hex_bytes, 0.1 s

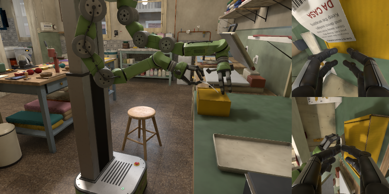R 290 233 961, 90 38 -23, -37 93 8, 0, tips 19 -5 145, 18 9 145, -18 21 146, -18 -21 146. L 418 281 920, -2 81 -59, 47 53 71, 22, tips 19 23 150, 18 -15 146, -18 -14 147, -18 15 146. Base. Camera 1218, 0 33 94, 100 0 0

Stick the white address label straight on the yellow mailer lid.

80280E84581D7D47FAFFF8008008008008008008008008008008008008407FA7A881F87A7B6CD77FE7CE7F3800800800800800800800800800800800800
